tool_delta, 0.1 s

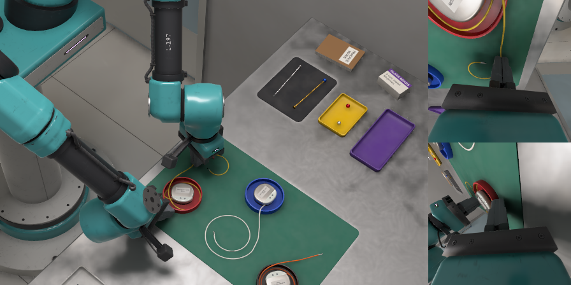R -35 1303 755, 54 67 50, -49 74 -46, 0. L 39 1305 889, 0 100 1, -62 -1 79, 0. Camera 2121, 4 81 58, 100 -5 0

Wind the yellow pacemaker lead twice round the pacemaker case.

R500500501500500500500 L495500500500500501518
